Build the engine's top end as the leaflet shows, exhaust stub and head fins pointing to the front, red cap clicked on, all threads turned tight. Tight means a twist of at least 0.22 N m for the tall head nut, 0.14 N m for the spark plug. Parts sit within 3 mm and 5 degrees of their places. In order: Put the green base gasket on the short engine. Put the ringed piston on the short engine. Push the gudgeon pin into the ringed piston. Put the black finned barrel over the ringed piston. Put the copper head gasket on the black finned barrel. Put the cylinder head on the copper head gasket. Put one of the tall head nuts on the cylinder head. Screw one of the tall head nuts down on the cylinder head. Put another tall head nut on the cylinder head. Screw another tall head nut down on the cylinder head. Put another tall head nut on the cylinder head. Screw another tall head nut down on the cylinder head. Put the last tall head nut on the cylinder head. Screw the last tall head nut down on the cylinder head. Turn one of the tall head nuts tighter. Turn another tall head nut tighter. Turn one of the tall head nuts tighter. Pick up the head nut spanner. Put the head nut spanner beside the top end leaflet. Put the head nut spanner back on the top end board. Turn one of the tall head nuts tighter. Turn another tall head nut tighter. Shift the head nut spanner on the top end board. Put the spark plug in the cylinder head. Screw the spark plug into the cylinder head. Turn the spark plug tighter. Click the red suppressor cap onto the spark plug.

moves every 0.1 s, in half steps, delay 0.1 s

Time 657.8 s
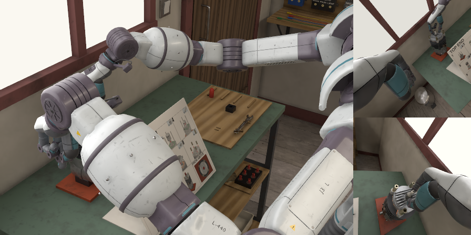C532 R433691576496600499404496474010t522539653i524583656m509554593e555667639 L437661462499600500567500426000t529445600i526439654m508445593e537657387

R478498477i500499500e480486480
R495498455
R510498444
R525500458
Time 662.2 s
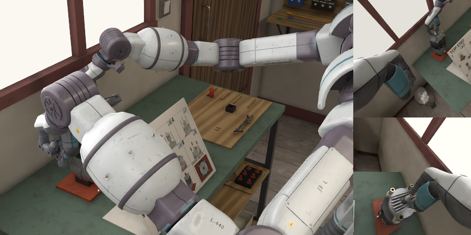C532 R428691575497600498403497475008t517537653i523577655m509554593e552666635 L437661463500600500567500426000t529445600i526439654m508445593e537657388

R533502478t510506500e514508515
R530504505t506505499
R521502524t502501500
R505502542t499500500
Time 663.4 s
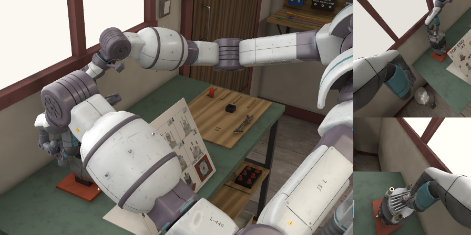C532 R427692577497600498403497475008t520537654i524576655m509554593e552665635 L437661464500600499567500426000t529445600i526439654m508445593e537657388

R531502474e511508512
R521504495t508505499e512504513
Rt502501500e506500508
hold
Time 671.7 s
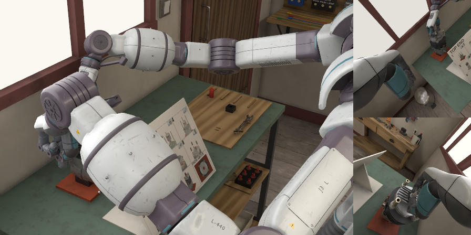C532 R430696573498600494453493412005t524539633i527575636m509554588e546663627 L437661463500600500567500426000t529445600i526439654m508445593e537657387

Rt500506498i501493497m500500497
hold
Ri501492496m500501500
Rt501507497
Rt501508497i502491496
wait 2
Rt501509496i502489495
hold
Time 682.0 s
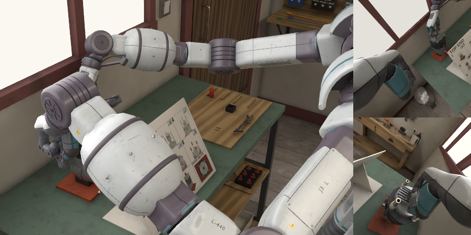C532 R430696573497600494451493413006t523539633i527574636m509555582e547664628 L437661462500600500567500426000t529445600i526439654m508445593e537657387

Rt504517492i503483491m500500499
hold
Rt505518491m500500498
Rt505519491i504482490
R500502503500504500500
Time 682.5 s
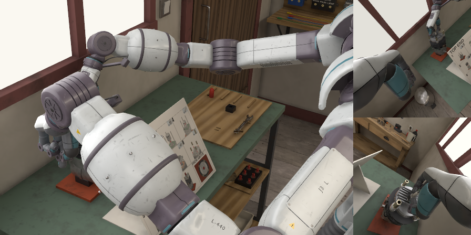C532 R430696573497600494446493416005t522539633i527574636m509555581e548665630 L437661463500600500567500426000t529445600i526439654m508445593e537657387

R500502503500512500500
R504502498500514500500
hold
hold
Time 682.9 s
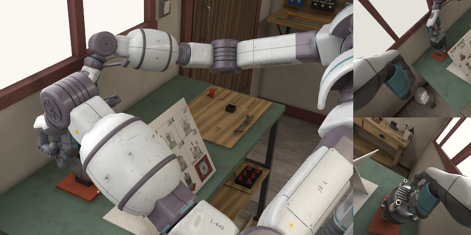C532 R429696574497600494441493420004t524540634i534573636m509555579e549665631 L437661463500600500567500426000t529445600i526439654m508445593e537657387

hold
R500500500500500500500
Rt504518490i497482489m500501499
hold
hold
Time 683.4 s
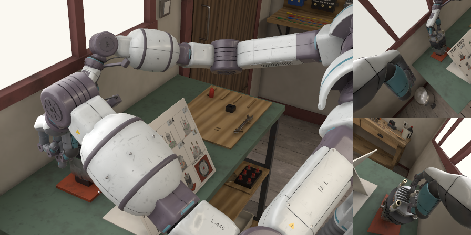C532 R430696574497600494440493420004t524540634i532574636m509556579e549665631 L437661463500600500567500426000t529445600i526439654m508445593e537657387

Rt506519490i503482490
hold
Rt504511495i502490495
Rt500501500i500499500
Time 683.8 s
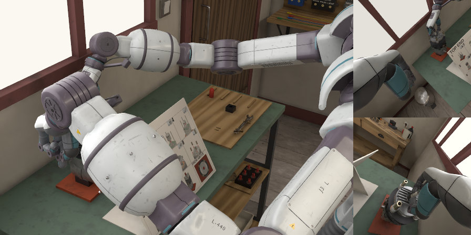C532 R430696573497600494440493420006t523539634i526574636m509556579e549665631 L437660462499600500567500426000t529445600i526439654m508445593e537657387

Rt500499500i500501500
hold
Rt499498500i500501500
Ri500501500
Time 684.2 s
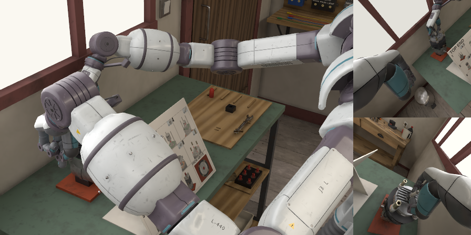C532 R430696574496600494440493420007t523538634i526575636m509556579e549665631 L437661463500600500567500426000t529445600i526439654m508445593e537657387

Rt499495500i499505500
Rt501493501i499510499m500499506
Ri499510499m500498509
Rt501497499i499505499m500498509
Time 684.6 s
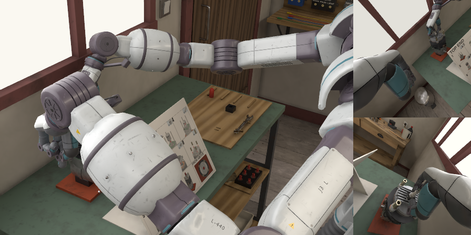C532 R429696574496600494440493420016t523533634i526582636m509555581e549665631 L437661463500600500567500426000t529445600i526439654m508445593e537657387

Rt501500499i500501500m500499508
Rm500500506
hold
hold
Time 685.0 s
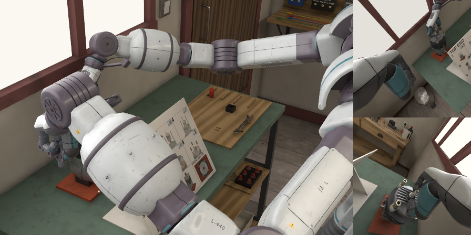C532 R429696574496600494440493420017t524532633i525585635m509554591e549665631 L437661463500600500567500426000t529445600i526439654m508445593e537657387

R505502497
R508502494
hold
hold
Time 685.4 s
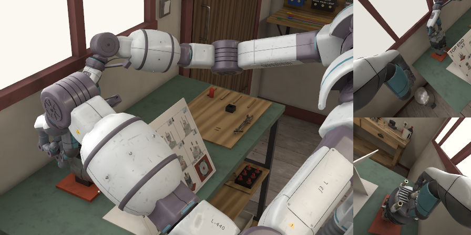C532 R430697573496600494440493420018t524532633i525585635m509554592e550666632 L437661463500600500567500426000t529445600i526439654m508445593e537657387

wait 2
Rt500503500i500496500
Rt500504500i501495500
Rt500504500i501495500
Rt500503500i501495500
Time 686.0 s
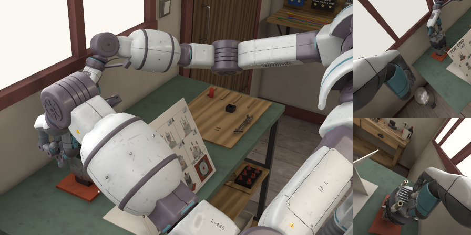C532 R430697573496600494440493420014t524534633i526582635m509554593e550666632 L437661463500600500567500426000t529445600i526439654m508445593e537657387

Ri500495500
Rt500502500i500495500
Rt500502500i501495500
Rt500503500i501495500
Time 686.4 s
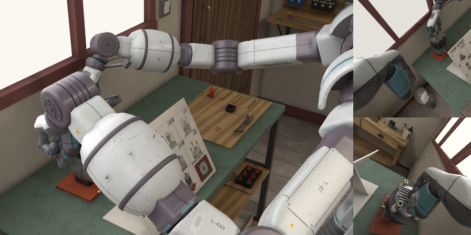C532 R430697573496600494440493420008t524537633i526576635m509554593e550666632 L437661463500600500567500426000t529445600i526439654m508445593e537657387

Rt500503500i500500499
Rt500501500
Rt500503498i500496498m500500499
Rm500500498
Ri501494499m500500497
Rm500500496
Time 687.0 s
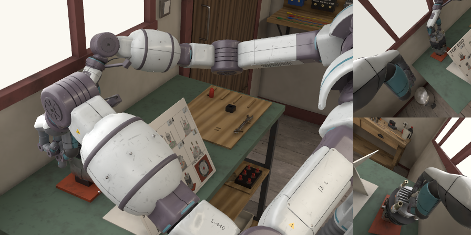C532 R430696573496600494440493420005t524539633i527575635m509554592e550666632 L437661463500600500567500426000t529445600i526439654m508445593e537657387

Rt500504498i501494498
Rt500505498m500500497
Ri501494497
Rt500506497i501493497m500500498
hold
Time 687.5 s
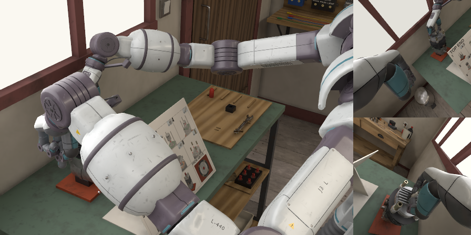C532 R430696573497600494440493420006t524538633i527574636m509555587e550666631 L437661463500600500567500426000t529445600i526439654m508445593e537657387

R501502501500506500500t501507497i502492496m500500498
R503502503500518500500
R503502503500520500500t501509497i502491496
hold
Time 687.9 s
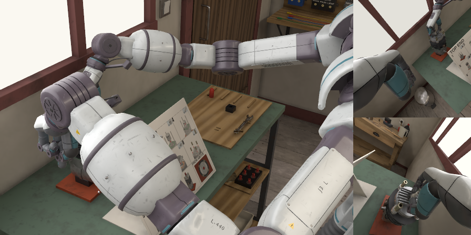C532 R430696573496600494434493425005t524539633i527574636m509555586e551667633 L437661463500600500567500426000t529445600i526439654m508445593e537657387

hold
Rt502510496i501489495m500500498
hold
R501502501500508500500t503511495i502488494
R501502501501518499500
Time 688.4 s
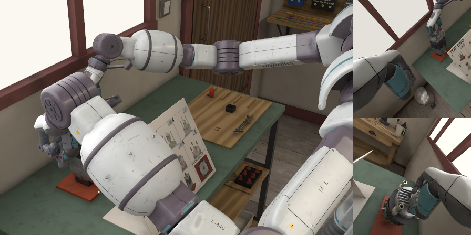C532 R430696573496600494432493427005t522539633i527574636m509555584e551667633 L437661462500600500567500426000t529445600i526439654m508445593e537657387

R500502503501520501500t504512495i503487493m500500499
R501502501501512501500
Rt504513494i501486493m500500498
hold
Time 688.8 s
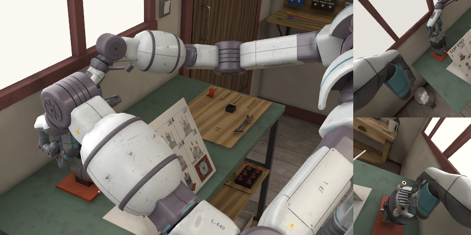C532 R430696573495600495425493434005t522539633i528574636m509555583e553668635 L437661463500600500567500426000t529445600i526439654m508445593e537657387

Rt505514493i502485492
R500502503500508500500
R500502503500520500500t505515493i503484491m500500499
R501502501500520500500
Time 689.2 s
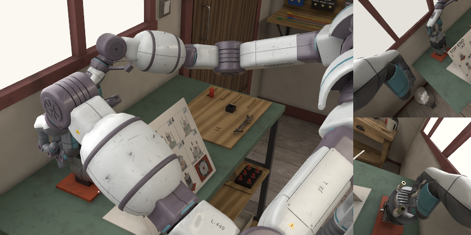C532 R430696573495600495423493437005t523539633i529574636m509555582e553668635 L437661463500600500567500426000t529445600i526439654m508445593e537657387

R501502501500512500500t505517492i501483490m500501498
hold
hold
Rt506518491i504482489m500500499
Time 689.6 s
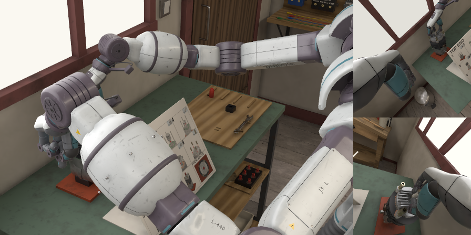C532 R430696573495600495419493442006t522539633i526574636m509556580e554669636 L437661462500600500567500426000t529445600i526439654m508445593e537657387

Rt503509496i502490495
Rt499500500i500499500m500500501
Rt499499500i499501500m500500501
hold
Rt500498500i500501500
Rt500498500i500501500
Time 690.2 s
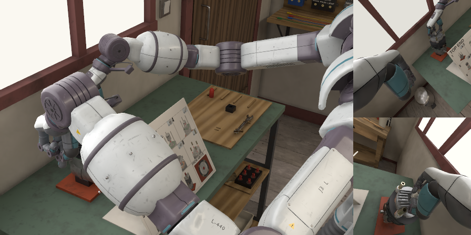C532 R431696573495600496418493442007t521538633i526575636m509556580e554669636 L437661463500600500567500426000t529445600i526439654m508445593e537657387

R500502500t500495500i499505499
Rt502492502i499511499m500499506
Rt502493500i499511499m500498509
Rt502496500i499506500m500499509
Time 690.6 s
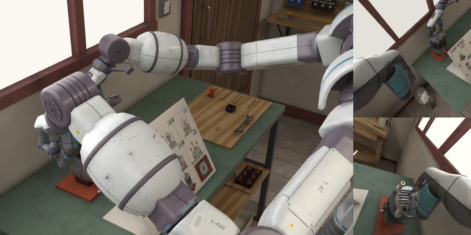C532 R431697573495600496418493443014t522534634i526580636m509555581e554669636 L437661463500600500567500426000t529445600i526439654m508445593e537657387

Rt501500499i500501500m500500507
Rm500500504
Rm500501504
Rm500501504
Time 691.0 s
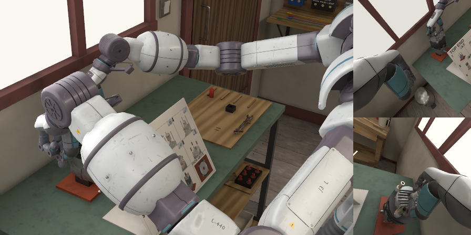C532 R431696573495600495418493443019t524531633i525586636m509554591e554669636 L437661463499600500567500426000t529445600i526439654m508445593e537657387

Rm499501504
hold
hold
R500480500m500500501
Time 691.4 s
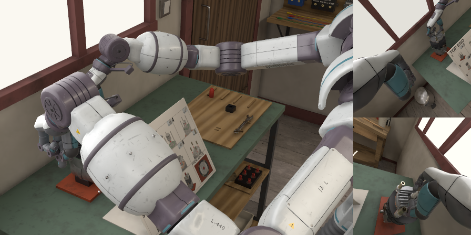C532 R430697573495600495418493443019t524531633i525586636m508555594e554669636 L437661463500600500567500426000t529445600i526439654m508445593e537657387

R500456500
R499436501
R499434501m500500498e486460506
R499442501
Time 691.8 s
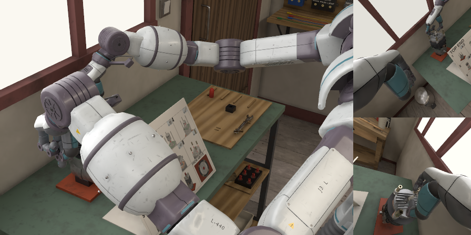C532 R430689573495600495418493443019t524531633i525586636m508555595e553666636 L437660463499600500567500426000t529445600i526439654m508445593e537657387

R500456503
R499480501
hold
hold
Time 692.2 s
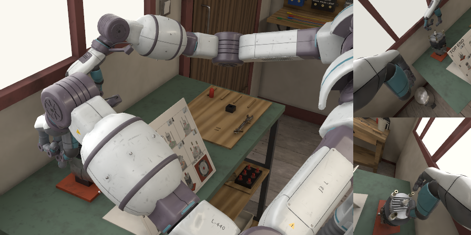C532 R430680574495600496418493443019t524531633i525586636m508555593e551660637 L437661463500600500567500426000t529445600i526439654m508445593e537657387

hold
hold
Rt501497505i499504506
Rt501485515i497518516
Rt501470520i496533518
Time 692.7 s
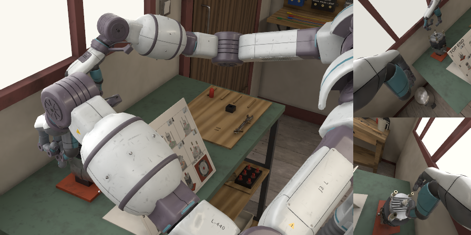C532 R430680573495600495418493443022t524529636i525589639m508555593e551660637 L437661463499600500567500426000t529445600i526439654m508445593e537657387

Rt501462514i498533511
Rt499470504i500525501
Rt496484498
Rt496493498i500505499
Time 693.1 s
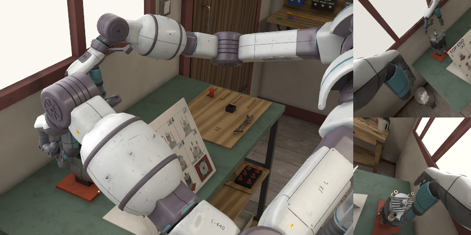C532 R430680573495600495418493443080t525490653i522627654m508555593e551660637 L437661463500600500567500426000t529445600i526439654m508445593e537657387

hold
hold
hold
R504472504t501502501i500498501
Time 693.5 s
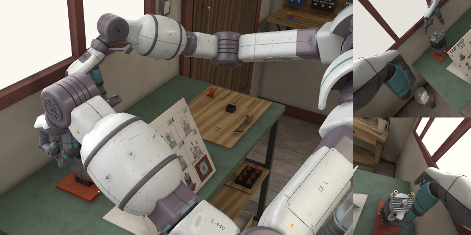C532 R430680574495600495418493443086t521486652i522630653m508555593e551660637 L437661463500600500567500426000t529445600i526439654m508445593e537657387

R511450512500502500500t501505502i500495502
R531464541500504500500t500509502i499492502
R553506569501508499500t500511501i500490501
R566532589501510499500t500511500i500490500
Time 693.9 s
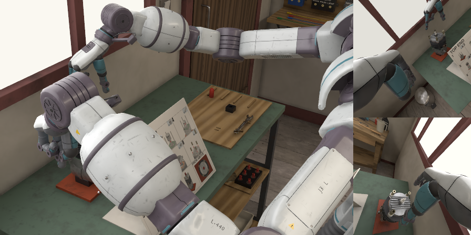C532 R434673579495600496417493444076t522493654i521623655m508555593e552658641 L437661462500600500567500426000t529445600i526439654m508445593e537657387

R566532588500510500500t500510500i500490500
R566536588499508499500t500510500i500490500e579522568
R566536586500508497500t500510500i500489500e580518566
R564536584500508497500t500511500i500489500e580516561
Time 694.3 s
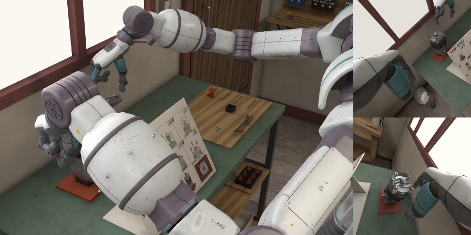C532 R446679595494600496414493450059t522504654i522612655m508555593e568664656 L437661463499600500567500426000t529445600i526439654m508445593e537657387

R564538584500510497500t500510500i500489500
R564534587501510499500t500509500i500489500
R567534587501508499500t499509500i500489500
R567538584499508499500t500509500i501489500
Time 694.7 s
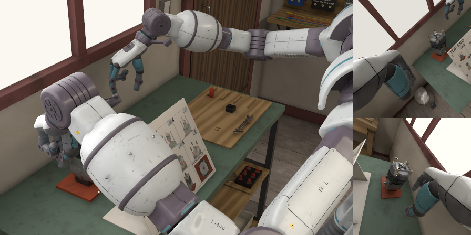C532 R462687615494600498410494456038t522517654i522596655m508555593e585668668 L437661463499600500567500426000t529445600i526439654m508445593e537657387

R566536586499510499500t500509500i500495500
R564534587500510497500t500510500i500495500
R564534584500508497500t500502499i500495499e587490538
R564536584501508499500t501510497i502484497m501500497e588486536
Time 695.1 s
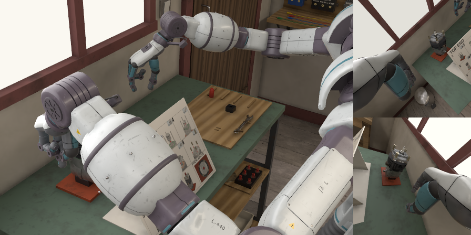C532 R474694631495600498408494462025t521527654i522589655m508554593e604669677 L437661463499600500567500426000t529445600i526439654m508445593e537657387

R566536586500510500500t500501500i500498500m501500500
R566538586499510499500t500504500i500498500
R566534586499510499500t500513498i501491498m500500498
R566536586501508499500t500499501i500503501m499500501
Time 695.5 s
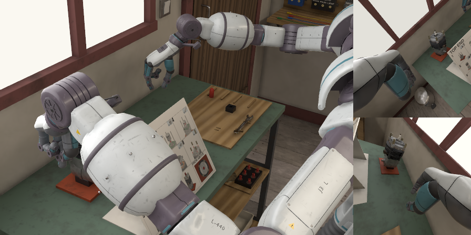C532 R489702651495600498405494469016t522532653i523582654m509554593e623666684 L437661463499600500567500426000t529445600i526439654m508445593e537657387

R566536586501508499500t500497501
R563536586501510499500m500500502
R566536586500510500500i499504500
R566536586500510500500e570460512
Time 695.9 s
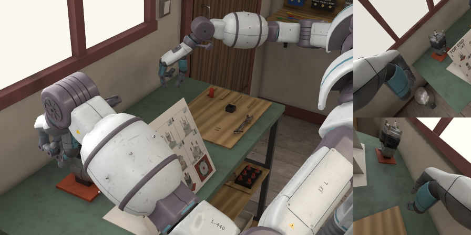C532 R502710670495600499403495475017t521532653i523584655m508554593e640662688 L437661463499600500567500426000t529445600i526439654m508445593e537657387

R566534586500510497500e566458511
R566534586500510497500e558460507
R566538586500508500500e557464505
R563534586500508500500e553462504
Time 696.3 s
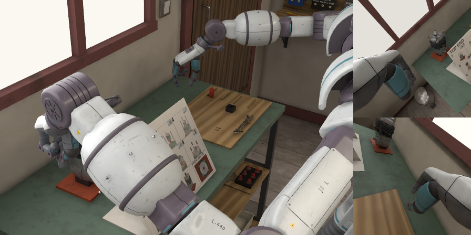C532 R516717687496600499402496482018t521531653i523585655m509554593e654654690 L437661463500600500567500426000t529445600i526439654m508445593e537657387

R567538584501510499500
R566534586500510500500
R566534586500510500500
R566538586501510499500
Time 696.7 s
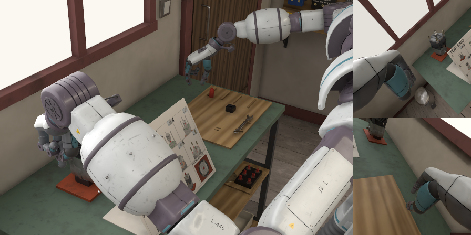C532 R530724706495600499401495489018t522531653i523585655m509554593e664646691 L437660463499600500567500426000t529445600i526439654m508445593e537657387

R564536584501510499500
R564534584500508500500
R561534579500508500500
R550526564501508499500
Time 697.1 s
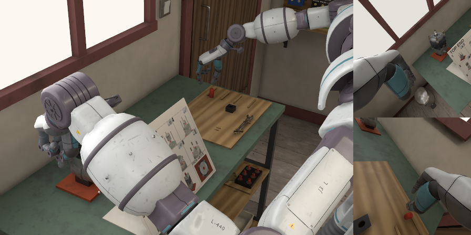C532 R541731721495600500400495494018t522531653i523585655m509554593e670641691 L437661463499600500567500426000t529445600i526439654m508445593e537657387

R536520546501506499500
R520510526
R506504508
hold
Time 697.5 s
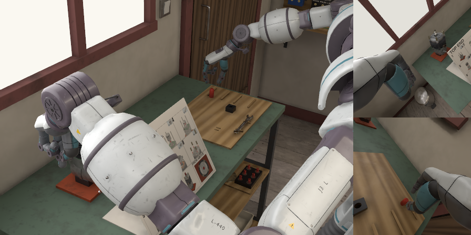C532 R549735732496600500400496498018t522531653i523585655m509554593e672640691 L437661463499600500567500426000t529445600i526439654m508445593e537657387

hold
hold
hold
R497516500
R496532499
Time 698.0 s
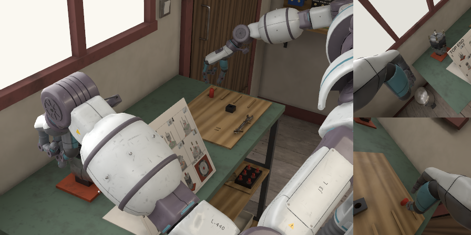C532 R549735732496600501400496498018t522531653i523585655m509554593e671640691 L437661463500600500567500426000t529445600i526439654m508445593e537657387

R497536497
R497530500
R500526500
R501526499
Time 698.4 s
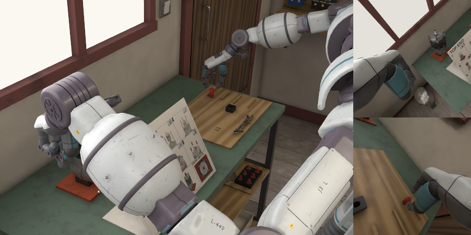C532 R549741732496600501400496498018t522531653i523585655m509554593e670644690 L437661463500600500567500426000t529445600i526439654m508445593e537657387

R500524500
R500524500
R500516500
hold
